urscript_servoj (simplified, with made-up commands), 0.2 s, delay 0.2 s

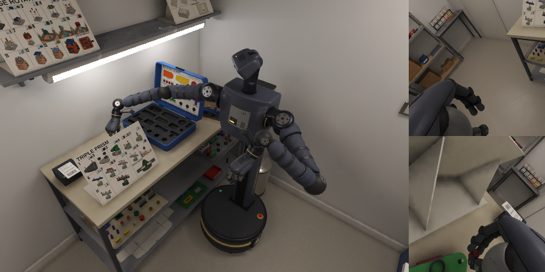R joints 32 73 -32 46 -61 62 107, 487 -660 106, 8 4 -100, 90 42 9, 4, tips 14 38 123, 24 54 124, 6 59 125, -10 43 56, -22 42 51. L joints 58 53 -31 133 70 -100 41, 438 202 326, -1 0 -100, -94 34 1, 21, tips 15 -29 125, 24 -65 125, 7 -65 125, -10 -41 66, -21 -39 60. Torso joints 781. Base. Camera 1124 560 1192, -60 -48 -64, -63 77 2
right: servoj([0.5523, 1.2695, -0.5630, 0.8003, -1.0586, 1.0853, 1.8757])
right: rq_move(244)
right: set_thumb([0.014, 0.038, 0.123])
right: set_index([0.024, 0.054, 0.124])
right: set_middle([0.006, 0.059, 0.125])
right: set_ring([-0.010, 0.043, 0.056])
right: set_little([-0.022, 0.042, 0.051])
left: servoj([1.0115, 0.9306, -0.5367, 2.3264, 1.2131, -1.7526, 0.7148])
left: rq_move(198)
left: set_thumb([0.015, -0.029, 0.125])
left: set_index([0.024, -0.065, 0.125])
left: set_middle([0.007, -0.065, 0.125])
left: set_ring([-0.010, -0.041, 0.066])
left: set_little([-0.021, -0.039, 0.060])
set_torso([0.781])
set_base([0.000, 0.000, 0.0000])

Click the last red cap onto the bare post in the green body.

right: servoj([0.5615, 1.2416, -0.5713, 0.7661, -1.0728, 1.0765, 1.8584])
right: rq_move(255)
right: set_thumb([0.016, 0.057, 0.115])
right: set_index([0.021, 0.046, 0.120])
right: set_middle([0.005, 0.045, 0.117])
right: set_ring([-0.011, 0.042, 0.056])
left: servoj([1.0115, 0.9301, -0.5374, 2.3253, 1.2127, -1.7525, 0.7143])
left: set_thumb([0.015, -0.028, 0.125])
left: set_index([0.024, -0.066, 0.126])
left: set_little([-0.022, -0.039, 0.059])
set_base([0.000, 0.000, -0.0002])
